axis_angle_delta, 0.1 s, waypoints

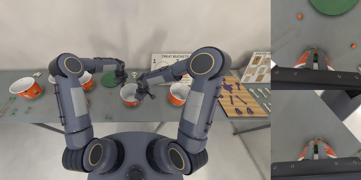R 408 -49 136, -1 -1 -100, -75 66 0, 10. L 549 112 138, 1 0 -100, 76 -65 1, 10. Base. Head 0 54. Camera 46 0 778, 58 0 -81, 0 -100 0

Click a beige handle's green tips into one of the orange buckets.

right position: 0.6 0.6 0.2; rotation: 0.73 -0.63 -0.27 0.5; gripper: 0.0
left position: -0.6 -0.6 0.0; rotation: -0.50 0.81 -0.32 0.5; gripper: 0.0
base: 0.0 0.0 0.0
head: 0.7 0.0
